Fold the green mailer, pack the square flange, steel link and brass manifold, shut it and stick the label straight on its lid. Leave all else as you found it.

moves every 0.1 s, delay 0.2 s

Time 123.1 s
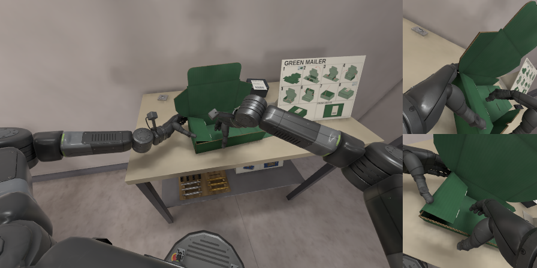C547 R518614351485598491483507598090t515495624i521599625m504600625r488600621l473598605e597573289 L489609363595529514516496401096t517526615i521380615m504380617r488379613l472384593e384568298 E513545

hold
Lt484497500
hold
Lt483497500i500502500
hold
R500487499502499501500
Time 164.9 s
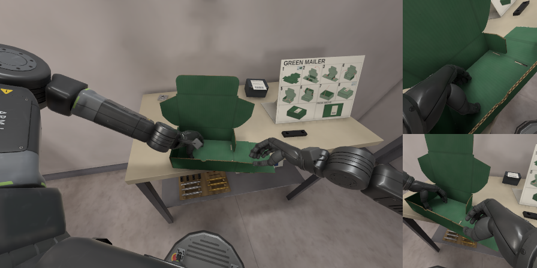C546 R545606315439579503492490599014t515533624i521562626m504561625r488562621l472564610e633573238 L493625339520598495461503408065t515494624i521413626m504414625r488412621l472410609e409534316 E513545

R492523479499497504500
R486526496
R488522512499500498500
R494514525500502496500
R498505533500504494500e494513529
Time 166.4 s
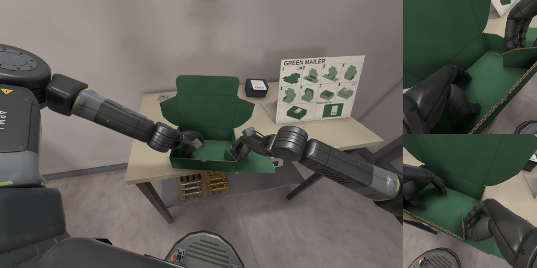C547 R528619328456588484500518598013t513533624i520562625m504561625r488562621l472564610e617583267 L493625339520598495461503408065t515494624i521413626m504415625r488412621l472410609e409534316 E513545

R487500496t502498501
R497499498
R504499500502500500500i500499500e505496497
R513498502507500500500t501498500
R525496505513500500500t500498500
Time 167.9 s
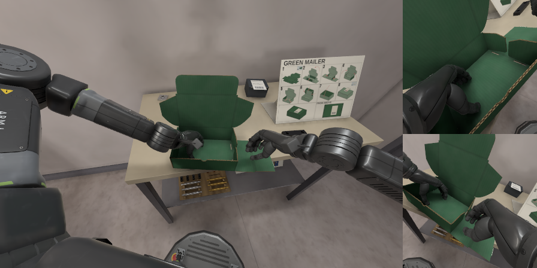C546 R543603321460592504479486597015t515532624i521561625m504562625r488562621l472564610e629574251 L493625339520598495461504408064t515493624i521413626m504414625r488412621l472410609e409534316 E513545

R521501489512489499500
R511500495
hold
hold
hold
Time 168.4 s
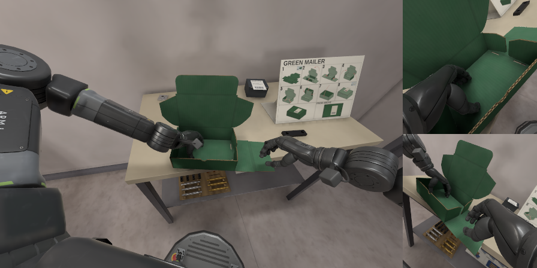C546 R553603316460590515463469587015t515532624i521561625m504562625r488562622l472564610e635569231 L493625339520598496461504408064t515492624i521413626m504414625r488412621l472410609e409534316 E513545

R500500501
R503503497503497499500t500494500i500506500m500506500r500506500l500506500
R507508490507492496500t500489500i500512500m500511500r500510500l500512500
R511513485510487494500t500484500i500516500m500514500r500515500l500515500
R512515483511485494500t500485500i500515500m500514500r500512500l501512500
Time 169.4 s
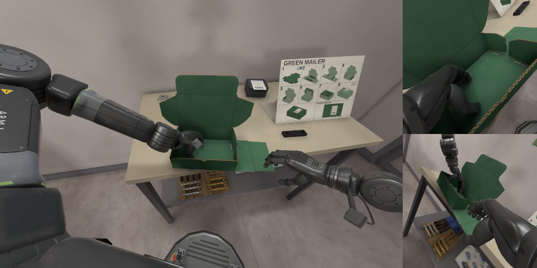C546 R560612307465590526437457564055t515512624i521582625m504582625r488582622l472584609e636565218 L493625339520598495461504408064t515492624i521413626m504414625r488412621l472410609e409534316 E513545

R513514484512485494500
R512517484512485495500
R511522485513486497500
R508521490511489500500
R504516496508494502500
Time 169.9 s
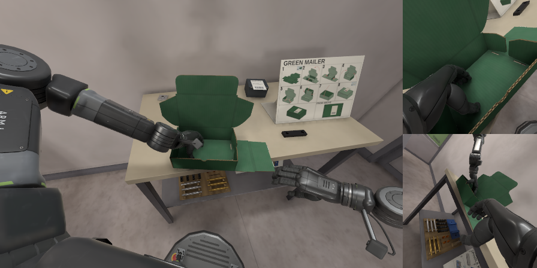C546 R567620298466587536419454536055t515512624i521582625m504582625r488583622l472585609e635561211 L493625339520598496461504408064t515492624i521413626m504414625r488412621l472410609e409534316 E513545

R500512501504497502500
R498511502503498502500
R497510503503498503500e498518499
R499510502502499503500e496523494
R501511500502500504500e495523492
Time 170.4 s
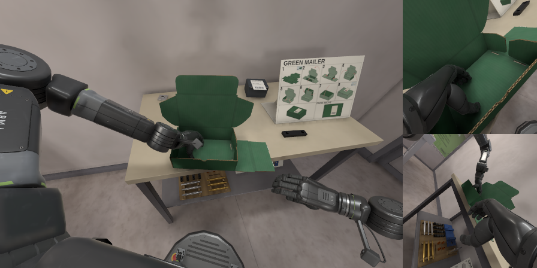C546 R568628296460581542418448523055t515511624i521582625m504582625r488583622l472585609e635564211 L493625339520598496461504408064t515492624i521413626m504414625r488412621l472410609e409534316 E513545

R502511500502500504500e495520494
R500511502503500503500e496516498
R499521503505498506500e491532498
R499534504508497511500e481556496
R498541510510497514500e470572499
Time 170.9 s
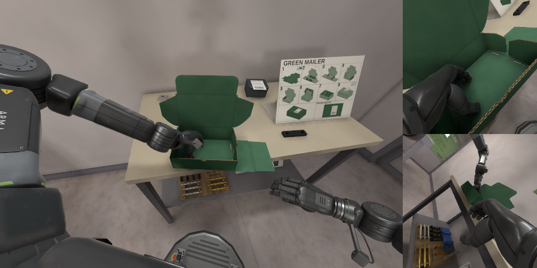C546 R568633297454576546421441519055t515512624i521582625m504582625r488583622l472585609e633574209 L493625339520598496461504408064t515492624i521413626m504414625r488412621l472410609e409534316 E513545

R497539520509497512500e463572509
R494525535506498508500e463561523
R492510548e467547533
R493490540501500500500e480526525
R497473520502500498500e497504507
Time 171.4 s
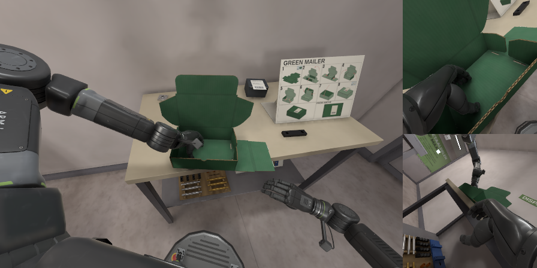C546 R566649307438558553434425506056t515511624i521582625m504582625r488583622l472585609e618606212 L493624339520598496461504408064t515492624i521413626m504413625r488412621l472410609e409534316 E513545

R499463506502499497500e510489497
R498460503502498497500e515484499
R496460505502496497500e515483505
R496460507501495497500
R494461511499493495500r499501500
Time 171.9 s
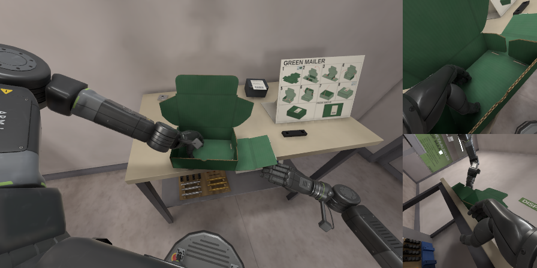C546 R564634315439559553431427502056t515511624i521582625m504582625r488582622l472585609e616609218 L493624339520598496461504408064t515492624i521413626m504414625r488412621l472410609e409534316 E513545

R492464516497490493500
R490466522495489492500
R488468525493490491500
R486470525492492491500
R485472525492493491500e498482547
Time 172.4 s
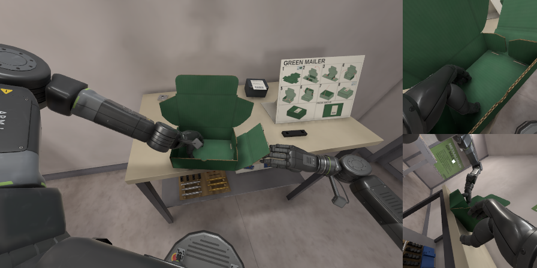C546 R560616322439567541424435493056t515511624i521582625m504582625r487583622l472585609e622601230 L493624339520598495461504408064t515492624i521413626m504414625r488412621l472410609e409534316 E513545

R483476522490494492500m500501500
R479479517489496494500
R476483513489498495500
R474487509489499496500m499502500
R472490506488499497500
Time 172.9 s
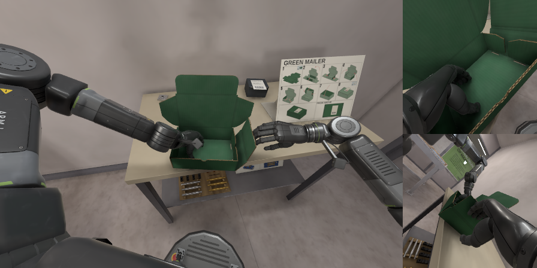C547 R552604332445581522417445495055t515511624i521582625m504581625r487583622l472585609e620593253 L493624339520598495461504408064t515493624i521413626m504414625r488412621l472410609e409534316 E513545

R470493504488500497500
R470498503491500498500
R472503502493500499500e490498514
R473509502496500499500
R474514502m501501501
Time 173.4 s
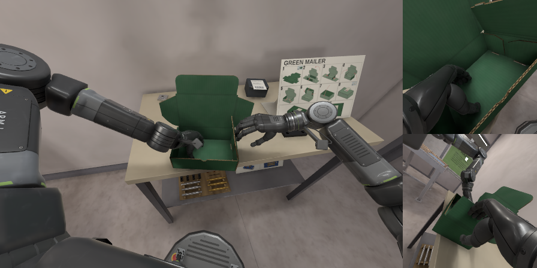C547 R537601333449586505414449504055t515511624i521581625m503582625r487583622l472585609e614590266 L493624339520598495461504408064t515493624i521413626m504414625r488412621l472410609e409534316 E513545

R481512501i500504501
R491507500
Ri500501500
Ri500499500
hold
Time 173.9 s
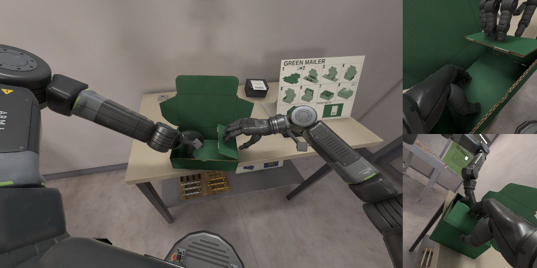C547 R529605334450587503414450505056t515511624i521583626m504582625r487583622l472585609e610592269 L493625339520598495461504408064t515493624i521413626m504414625r488412621l472410609e409534316 E513545

R499502500500500499500m500502500
R496506501499500496500
R493510501499500492500
R492512502499500490500
R493512502500499488500
R494511501499499485500
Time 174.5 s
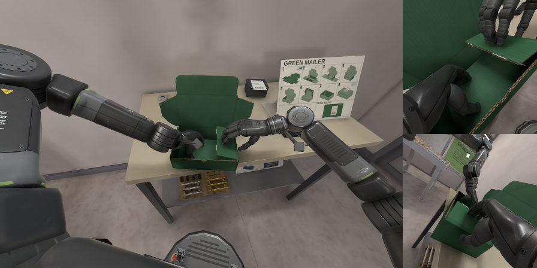C546 R528608334455589503411455505056t515511624i521582626m504583625r487583622l472585609e609592270 L493625339520598495461504408064t515493624i521413626m504414625r488412621l472410609e409534316 E513545

R495509501499500484500m499500501
R496511501499501484500i500500499
R497513500499500484500m500499500
R498514500499500486500m500498500
R499512501500500489500
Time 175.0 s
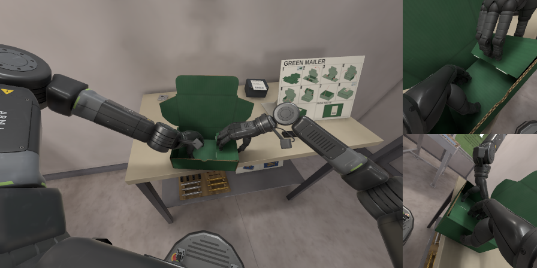C547 R526614334478598501403478506057t515511624i521582626m504584626r487583622l472585609e607586277 L493625339520598495461504408064t515493624i521413626m504414625r488412621l472410609e409534316 E513545

R500508501500500493500m500498500
hold
hold
R500502500500500499500t500501500i500499501r500499500l500497500
R501503500500500497500t500505500i500495501r500495500l500493500e500495503
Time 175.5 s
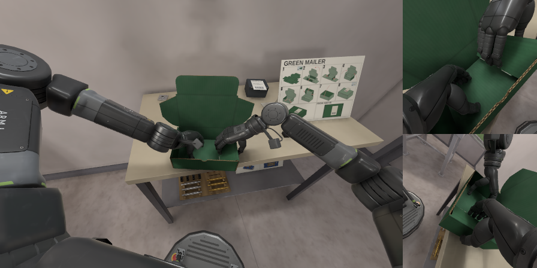C547 R526619334494600501400494505056t515511624i521582625m504583626r487583622l472585609e605584280 L493625339520598495461504408064t516493624i521413626m504414625r488412621l472410609e409534316 E513545

R501504500499500496500i500499500
R501504500499500495500t500505500r500495500l500493500
R501504500500500495500t500499500i500501500r500495500l500493500
R501505500500500496500t500506499i500495500m500497499r500499500l500501500
R502506500500500496500r500499500
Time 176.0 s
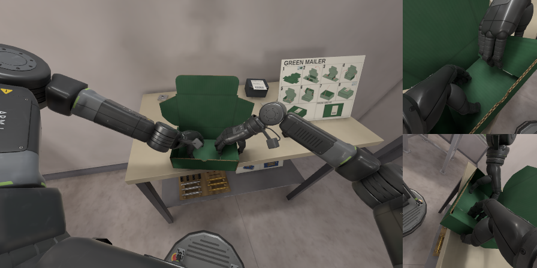C547 R526620334499600500400499506051t515515624i521581625m504582626r487578622l472577609e604582281 L493624339520598495461504408064t515493624i521413626m504414625r488412621l472410609e409534316 E513545

R503506500499500496500t500507500r500499500l500503500
R503506500499500496500t500506499i500495499m500497500l500499500
R503505500500500497500t500506499i500495499m500497500l500498500
R503503500t500507499i500494500m500496500r500499500l500497500
R504500500500500500500t500507499m500497500r500498500
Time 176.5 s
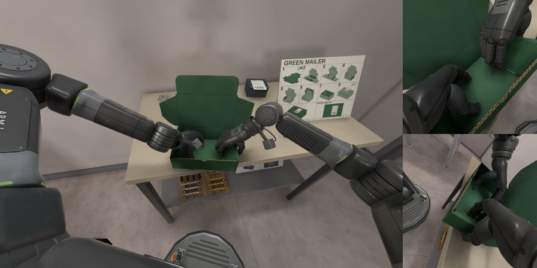C547 R528622334507600499400507506042t515521624i521577625m504579625r487576622l472577609e603581283 L493625339520598495461504408064t515493624i521413626m504414625r488412621l472410609e409534316 E513545

R504499500500500501500t501508499i500494500m500497500l500498500
R504498500500500502500t501508499i500493499m500496500r500498500l501497500
R504497500t501508499i499491499m500496500r500498500
R504497500500500502500t501509498i499491498m500496499r500498500l500497500
R504497500t500510498i500490498m500495499r500498500l500497500
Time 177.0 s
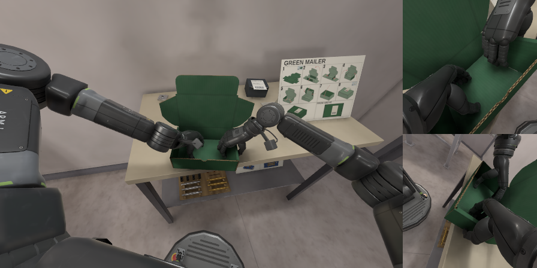C547 R529623334507600500400507505030t516528623i521572625m504573625r487574622l472573609e604581282 L493624339520598495461504408064t516493624i521413626m504414625r488412621l472410609e409534316 E513545

R505497500500500501500t500510498i500488498m500494499r500498500l500497500
Rt501511497i500488497m500494499r500497499l500497500
Rt501512496i499485496m501492498l500497500
Rt501513496i499484496m501491498
Rt501514495
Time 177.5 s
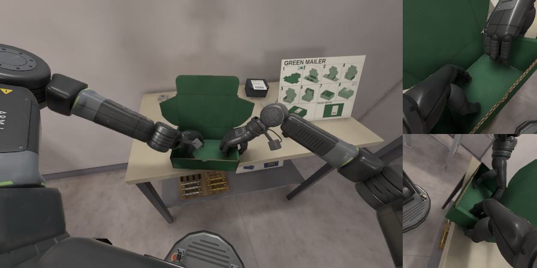C547 R531622334504600500400504505024t515532623i521571626m504571625r487571621l472568609e605581280 L493624339520598495461504408064t516493624i521413626m505414625r488412621l472410609e409534316 E513545

Rt501515495i500484496
Rt501517494m500491497r500498500l500499500
Rt501518494i500484496
Rt502518493i499484495m500492497l500498500
Rt502519493i499484495m500492498r500498500
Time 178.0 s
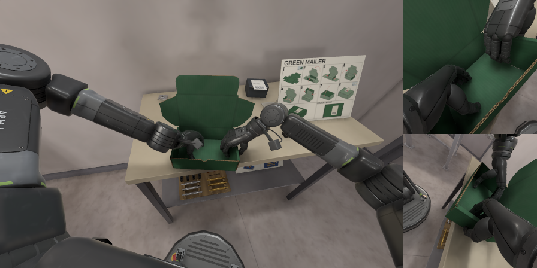C547 R531622334504600500400504505019t516534623i521567625m504568625r487569621l472566609e605581280 L493624339520598495461504408064t516493624i521413626m505414625r488412621l472410609e409534316 E513545

Rt502520492i499484495m500492498l500498500
Rt502520492r501498500
R498495501t502522491i499485495m501493498r501498500l500498500
Rt502523490i499486495r500498500l500498500
Rt502524489i500486495m500494498r500498500l500497500
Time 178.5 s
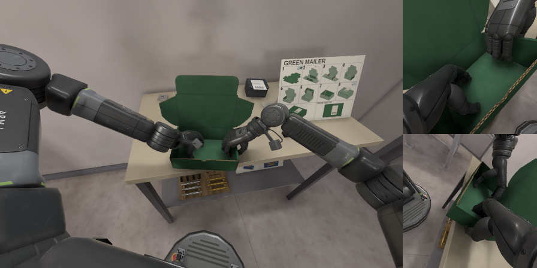C547 R531622334505600500400505505008t516538622i521561624m504562624r488566621l472563609e605581280 L493624339520598495461504408064t515493624i521413626m504414625r488412621l472410609e409534316 E513545

Rt503525488i500487495r500498500l500497500
Ri500486495m500495498r500498500
Rt503526488m500495498r500498500l500498500
Rr500498500 L498503498
R497498500t502527487i498486494m500494498r500498500 L498484498
R497500499i498485494r500498500l501499500 L499464498
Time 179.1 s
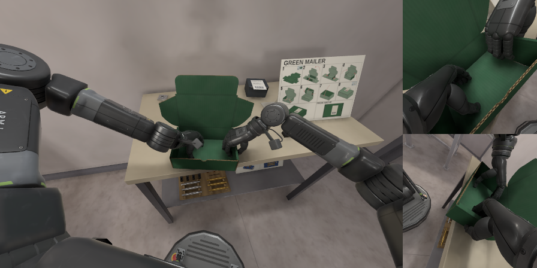C547 R531622334505600499400505506004t516539623i522557624m504558623r488562621l472559609e605581280 L493624339520598495461503408065t515493624i521413626m504414625r488412621l472410609e409534316 E513545

R499503498t502526488r500498499l501498500 L499448499501499499500t500501500m500499500
R501503498 L497450498500496500500
R501501498 L491460501500491502500e496471481
R501500501500499500500 L487472503499486504500e495486488
R502500510500497500500t503524489r500499500l500498499 L484483505499483504500
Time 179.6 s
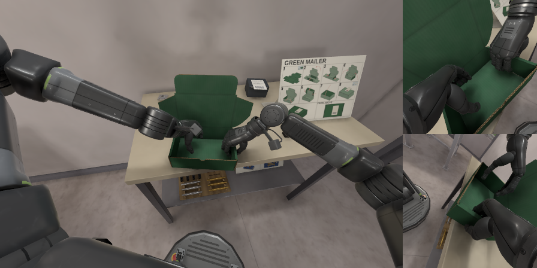C547 R531622334504600500400504505004t515540623i520558625m504559624r488560620l472558609e605581280 L492608338521598496464504407065t515493624i521413626m504413626r488412621l472410609e406520308 E513545

R503500519500494500500 L483490505499483504500
R503500523500493500500 L483494505500483504500
R504500523500493500500t502523489i500485494 L484496504499483504500e503499501
R504500522500493500500 L484497504499483505500e501505504
R504500522501492500500t502522490m501495498 L483498504499483505500
